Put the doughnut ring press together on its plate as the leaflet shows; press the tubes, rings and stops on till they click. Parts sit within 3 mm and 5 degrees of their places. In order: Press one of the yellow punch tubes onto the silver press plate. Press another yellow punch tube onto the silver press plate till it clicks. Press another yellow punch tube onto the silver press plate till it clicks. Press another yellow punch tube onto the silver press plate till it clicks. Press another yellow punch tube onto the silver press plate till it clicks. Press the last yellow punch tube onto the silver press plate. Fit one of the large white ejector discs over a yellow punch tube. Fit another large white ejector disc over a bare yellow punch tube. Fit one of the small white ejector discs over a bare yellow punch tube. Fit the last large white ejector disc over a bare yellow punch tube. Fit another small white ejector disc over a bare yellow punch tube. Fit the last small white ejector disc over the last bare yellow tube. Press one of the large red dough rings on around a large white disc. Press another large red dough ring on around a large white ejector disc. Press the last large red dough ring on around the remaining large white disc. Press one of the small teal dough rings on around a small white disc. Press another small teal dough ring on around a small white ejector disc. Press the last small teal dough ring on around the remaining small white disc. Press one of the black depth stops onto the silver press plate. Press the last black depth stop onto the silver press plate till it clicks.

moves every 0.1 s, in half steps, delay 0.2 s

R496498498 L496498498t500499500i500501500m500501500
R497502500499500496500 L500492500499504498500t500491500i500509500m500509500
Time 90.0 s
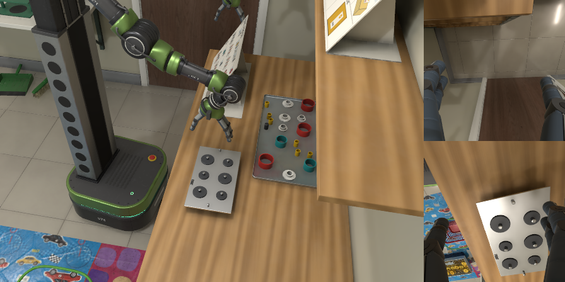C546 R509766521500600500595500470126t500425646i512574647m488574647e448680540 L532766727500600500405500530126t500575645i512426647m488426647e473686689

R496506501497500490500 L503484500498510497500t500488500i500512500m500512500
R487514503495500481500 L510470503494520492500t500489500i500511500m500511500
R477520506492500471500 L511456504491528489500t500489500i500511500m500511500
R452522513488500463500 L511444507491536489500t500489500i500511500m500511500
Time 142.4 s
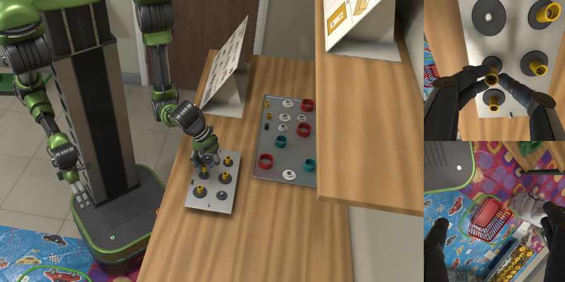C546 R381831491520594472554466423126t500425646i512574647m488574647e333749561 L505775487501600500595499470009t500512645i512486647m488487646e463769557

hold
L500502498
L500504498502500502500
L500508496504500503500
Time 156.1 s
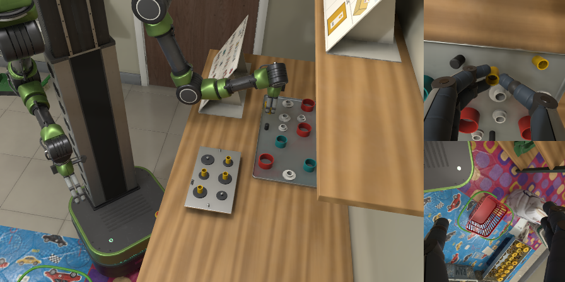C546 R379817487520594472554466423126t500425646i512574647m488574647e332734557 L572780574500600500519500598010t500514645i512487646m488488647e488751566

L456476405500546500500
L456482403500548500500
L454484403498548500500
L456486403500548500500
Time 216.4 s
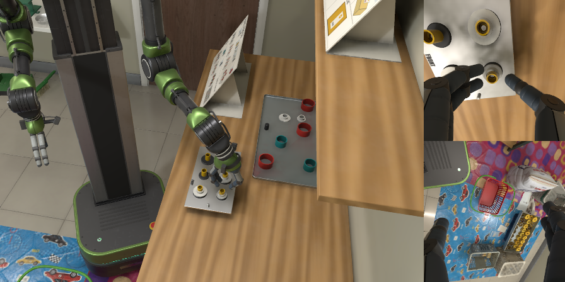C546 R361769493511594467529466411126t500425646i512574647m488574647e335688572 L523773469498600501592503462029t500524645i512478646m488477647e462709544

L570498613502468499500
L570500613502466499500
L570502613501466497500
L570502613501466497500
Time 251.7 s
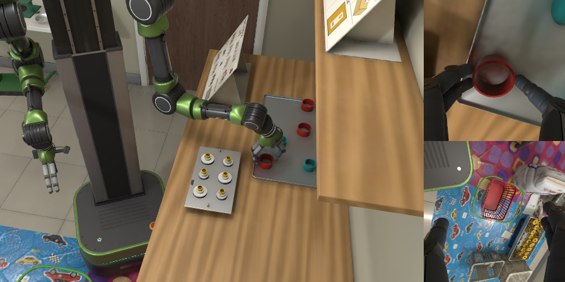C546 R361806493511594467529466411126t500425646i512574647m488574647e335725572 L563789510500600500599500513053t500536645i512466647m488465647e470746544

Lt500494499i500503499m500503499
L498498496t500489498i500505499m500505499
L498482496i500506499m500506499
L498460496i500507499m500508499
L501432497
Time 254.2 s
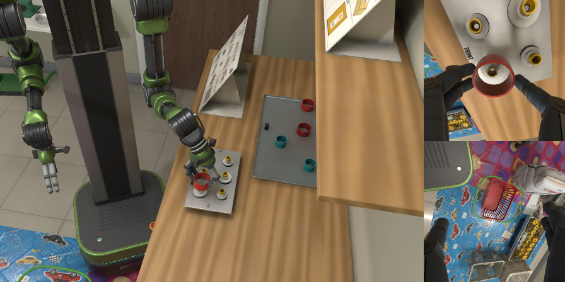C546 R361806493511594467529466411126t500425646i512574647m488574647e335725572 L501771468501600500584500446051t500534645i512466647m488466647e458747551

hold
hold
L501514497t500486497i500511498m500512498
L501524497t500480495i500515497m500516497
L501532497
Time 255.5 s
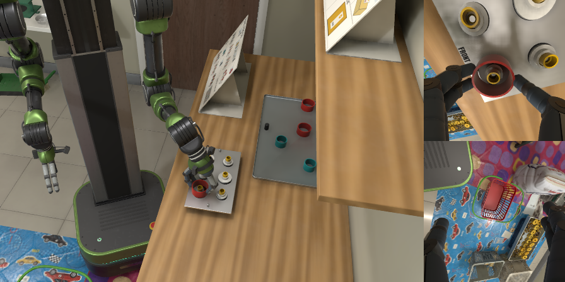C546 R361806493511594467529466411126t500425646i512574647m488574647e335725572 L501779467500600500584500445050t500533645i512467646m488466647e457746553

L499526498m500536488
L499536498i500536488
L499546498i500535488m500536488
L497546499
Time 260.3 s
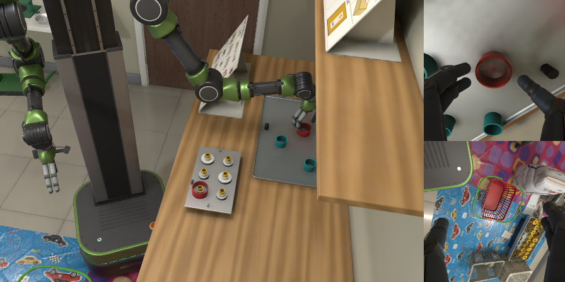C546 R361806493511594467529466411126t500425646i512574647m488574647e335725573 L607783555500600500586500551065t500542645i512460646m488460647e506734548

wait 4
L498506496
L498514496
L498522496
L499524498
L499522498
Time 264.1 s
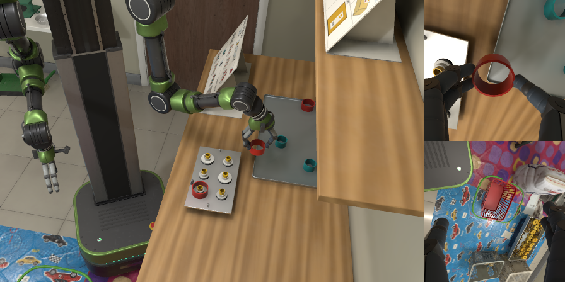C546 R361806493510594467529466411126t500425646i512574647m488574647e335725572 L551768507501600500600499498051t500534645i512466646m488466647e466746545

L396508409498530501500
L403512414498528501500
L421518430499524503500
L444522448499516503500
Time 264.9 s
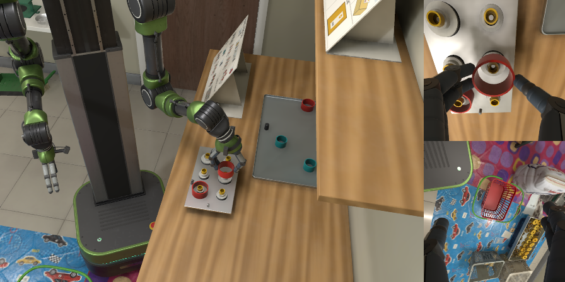C546 R361806493511594467529466411126t500425646i512574647m488574647e335725572 L523771483500600500596500471051t500534645i512466646m488466647e458747550

hold
L499512498t500489498i500509499m500509499
L501524497t500483495i500514497m500514497
L501532497t500481495i500515497m500515497
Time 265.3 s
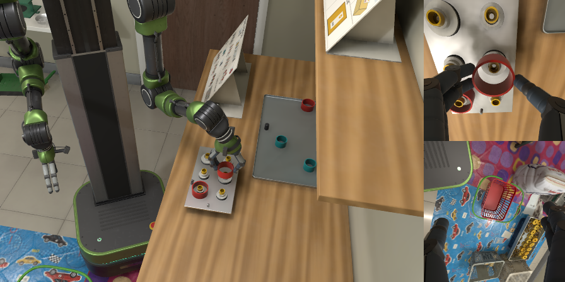C546 R361806493511594467529466411126t500425646i512574647m488574647e335725572 L523771483500600500596500470051t500534645i512466646m488466647e458747551

L499532498m500516497
L499528498t500483496m500515497
L499522498t500484496
L499520498
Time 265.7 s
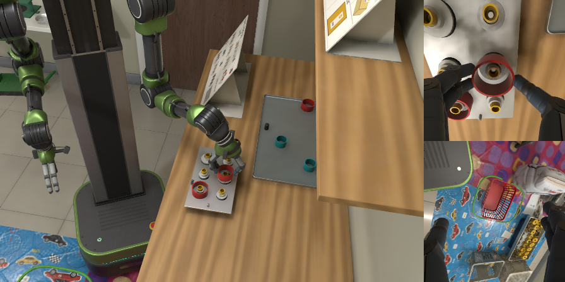C546 R361806493511594467529466411126t500425646i512574647m488574647e335725572 L523776483500600500596500470050t500533645i512466646m488466647e457747552

L499520498t500480495i500517497m500518496
L499520498t500467488i500528492m500528492
L499518498t500459481i500535488m500535488
L498518496
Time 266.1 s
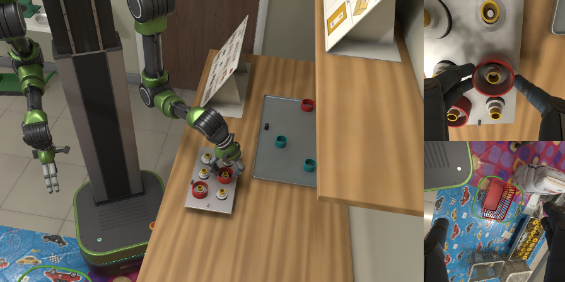C546 R361806493511594467529466411126t500425646i512574647m488574647e335725572 L523779483500600500596500470050t500533645i512466646m488466647e456746553

L498524496i500535488m500536487
L498536496
L498546496t500460481m500535488
L497548499
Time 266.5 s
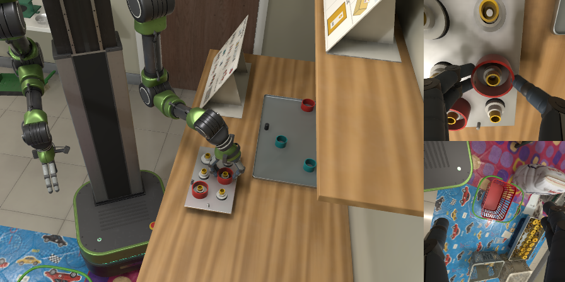C546 R361806493511594467529466411126t500425646i512574647m488574647e335725572 L523781483500600500596500470048t500532644i512466646m488466646e456746553

L497542497t500468488i500527493m500527493
L497534497t500489498i500510499m500510499
L497520499t500501501i500500501m500500501
R501500497 L497512499t500502501i500499501m500498501
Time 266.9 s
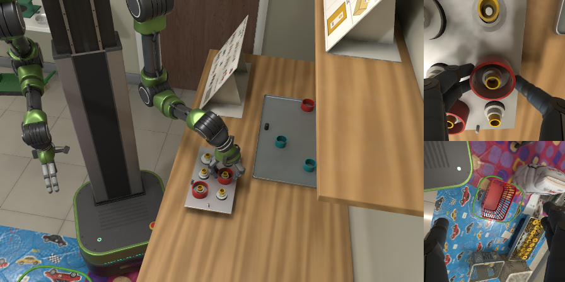C546 R361807493511594467529466411126t500425646i512574647m488574647e335725572 L524783483500600499596500471049t500532643i512466645m488466646e456746553

L497500499500500500500t500503500i500498500m500497500
L497488499t500503500i500497500m500496500
L497484499t500506501i500495500m500495500
Lt500506501i500496500
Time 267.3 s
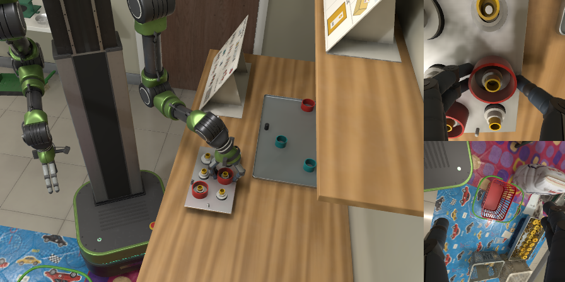C546 R361806493510594467529466411126t500425646i512574647m488574647e335725572 L523784483500600500596500471055t500535644i512463646m488464646e456747553

Lt500504501i500498500m500498500
hold
hold
hold
hold
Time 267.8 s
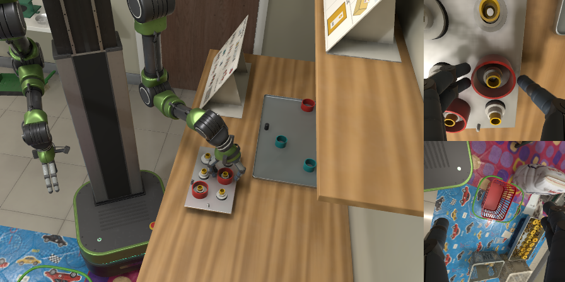C546 R361806493511594467529466411126t500425646i512574647m488574647e335725572 L523782483500600500596500471065t500541645i512460646m488460646e456746553

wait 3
L499486498
L500468500
L507456506500496500500
L519458518500490500500
L541468538500478500500
L563478557502466499500
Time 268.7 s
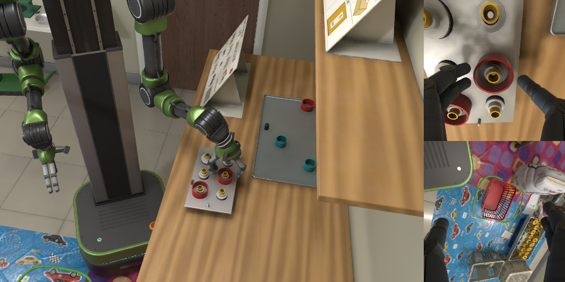C546 R361806493511594467529466411126t500425646i512574647m488574647e335725572 L524777484500600500596500471065t500541645i512460646m488460646e456746553

L579486570502458499500
L587492573502456499500
L594498572500454500500
L599500570502454499500
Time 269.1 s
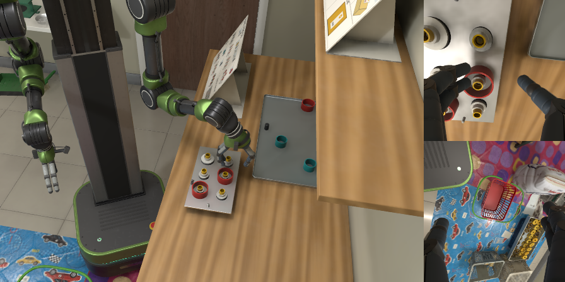C546 R361806493511594467529466411126t500425646i512574647m488574647e335725572 L533773492500600500599500488065t500541645i512460646m488460646e458747550

L608502566502454499500
L615502560502456499500
L619504554502458499500
L621504551502458499500
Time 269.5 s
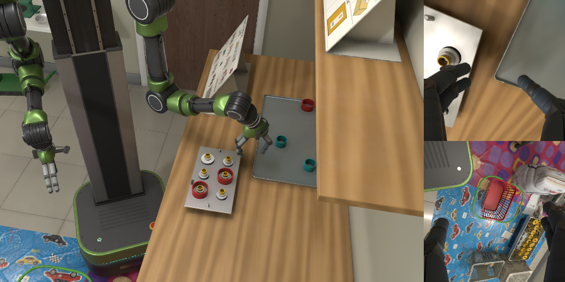C546 R361806493511594467529466411126t500425646i512574647m488574647e335725572 L547772504499600499599501512065t500541645i512460646m488460646e465746545

L622506548501460497500
L623506546501462497500
L623508546501464497500
L622508548502466499500
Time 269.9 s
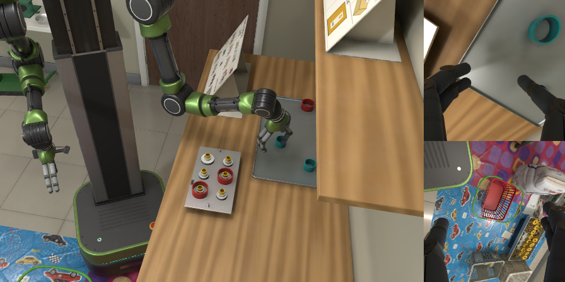C546 R361806493511594467529466411126t500425646i512574647m488574647e335725572 L571773514499600499592501539065t500541645i512460646m488460646e480744540

L620510554502466499500
L616510560502464499500
L610510569501462497500
L601510580501462497500
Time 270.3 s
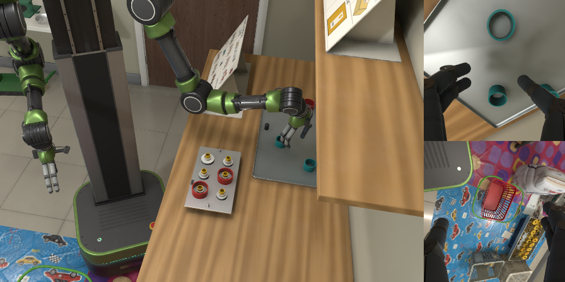C546 R361806493511594467529466411126t500425646i512574647m488574647e335725573 L592774523499600500582501558065t500541645i512460646m488460646e498737537

L588510594501462497500
L573510605501462497500
L556510615499460498500
L539510623500462500500
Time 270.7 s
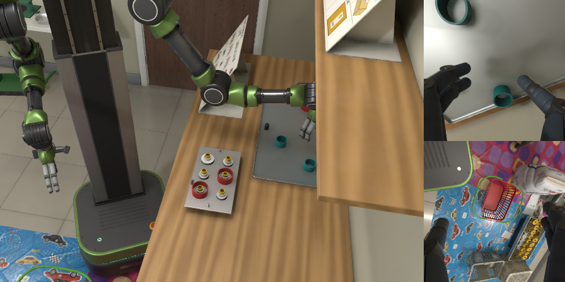C546 R361806493511594467529466411126t500425646i512574647m488574647e335724573 L610776537500600500566500575065t500541645i512460646m488460646e515727538

L525510629500462500500
L514510630502464499500
L504510632502466499500
L497512631502468499500
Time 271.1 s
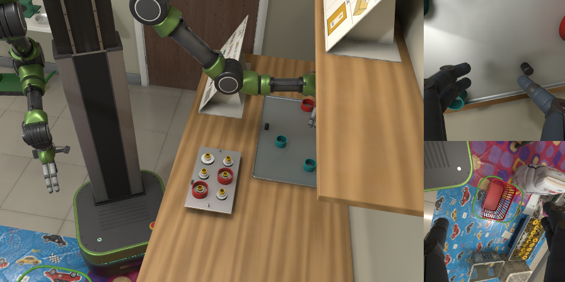C546 R361806493511594467529466411126t500425646i512574647m488574647e335724573 L619778558499600499548501588065t500541645i512460646m488460646e525720546

L491514627502470499500
L490516619502472499500
L490518594502478499500
L493518567500484500500
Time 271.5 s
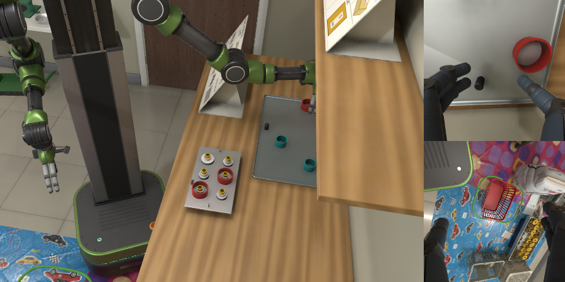C546 R361806493511594467529466411126t500425646i512574647m488574647e336725573 L619780581500600500529500596065t500541645i512460646m488460646e529715555

L493514534
hold
L498504501502498499500
hold
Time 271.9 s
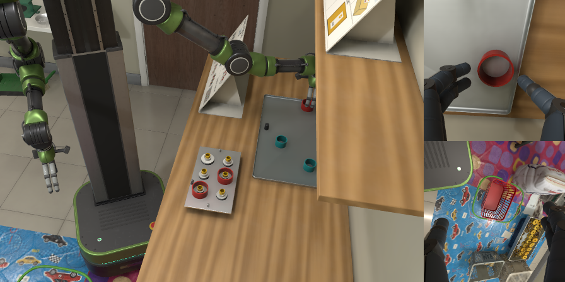C546 R361806493511594467529466411126t500425646i512574647m488574647e336725573 L618783595500600499518501598065t500541645i512460646m488460646e531711562

hold
hold
hold
hold
L498498496
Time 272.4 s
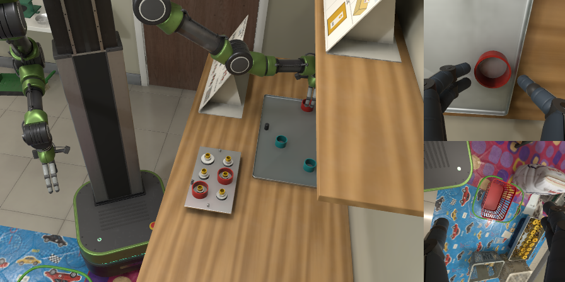C546 R361806493511594467529466411126t500425646i512574647m488574647e336725573 L618783595500600500518500598065t500541645i512460646m488460646e531711562

L498496496
hold
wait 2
L498508496
L498516496
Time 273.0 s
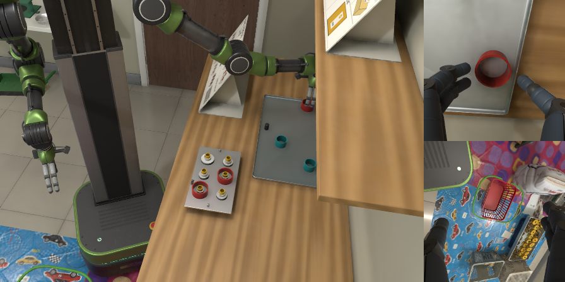C546 R361806493511594467529466411126t500425646i512574647m488574647e336725573 L618783595500600500518500598065t500541645i512460646m488460646e531712562

L498524496
L498524496
L498522496
L499516498t500495500i500504500m500504500
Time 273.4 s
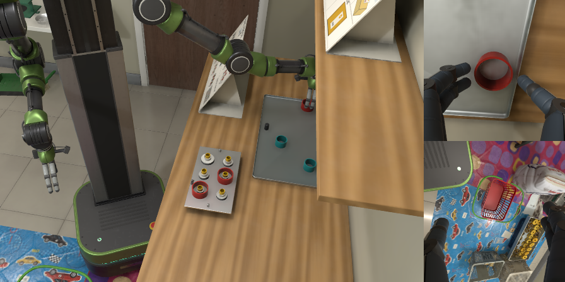C546 R361806493511594467529466411126t500425646i512574647m488574647e336725573 L618786595500600500518500598065t500541645i512460646m488460646e532711562

L499510498i500505500m500505500
L499506498t500495500m500505500
Lt500495500i500505500m500505500
Lt500495500i500505500m500505500
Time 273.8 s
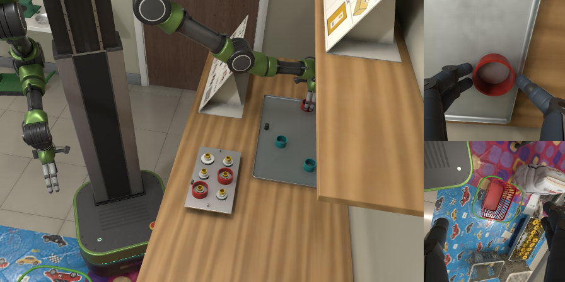C546 R361806493511594467529466411126t500425646i512574647m488574647e336725573 L618788595500600500518500598058t500538645i512463646m488463646e533709562

Lt500500501i500505500m500501500
Lt500498500i500501500m500502500
Lt500494499i500503500m500504500
L497498499t500489498i500505499m500506499
L497482499i500506499
L498464496i500507499m500508499
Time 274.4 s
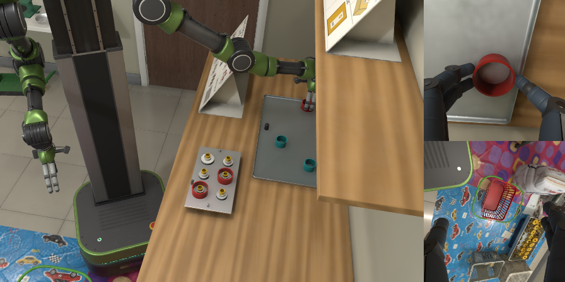C546 R361806493511594467529466411126t500425646i512574647m488574647e336725573 L618788595500600500518500598053t500535645i512465647m488466647e533709562

L499450494500502500500i500508499
L502448484
L509456457500506500500
L517466425500510500500
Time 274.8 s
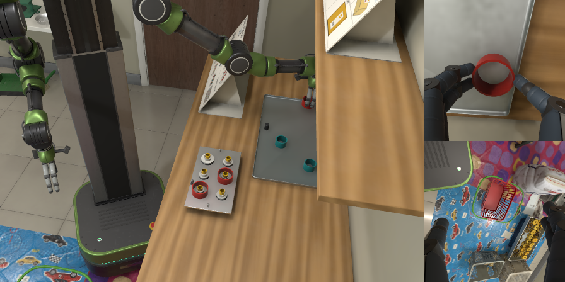C546 R361806493511594467529466411126t500425646i512574647m488574647e336725573 L618782595500600500518500598052t500534645i512465647m488466647e531712562

L525474395500516500500
L528480376500518500500
L528484367500520500500
L527488365500520500500
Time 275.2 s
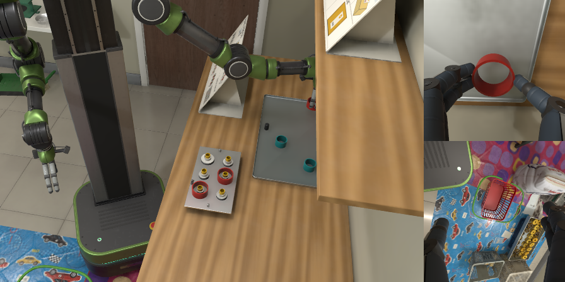C546 R361806493511594467529466411126t500425646i512574647m488574647e335725573 L621777582500600500524500597052t500534645i512466647m488466647e531713557

L526492363500520500500
L525492364500520500500
L519492362500520500500
L515492362500520500500
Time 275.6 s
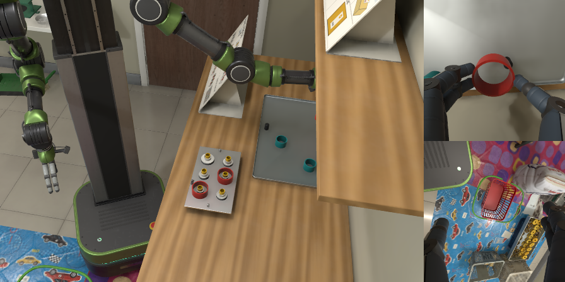C546 R361806493511594467529466411126t500425646i512574647m488574647e335725573 L626775559500600500536500593052t500534645i512466647m488466647e533710547

L506494361500520500500
L497494361498520501500
L479494365498520501500
L460492371499520498500
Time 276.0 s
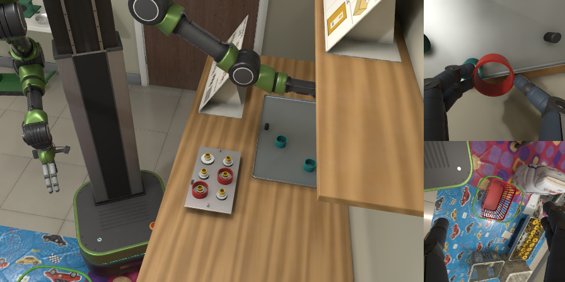C546 R361806493511594467529466411126t500425646i512574647m488574647e335725573 L628773536500600501547500588052t500534645i512466647m488466647e536704536

L431492390499520498500
L405492411500520500500
L384492442500520500500
L371492466501520502500
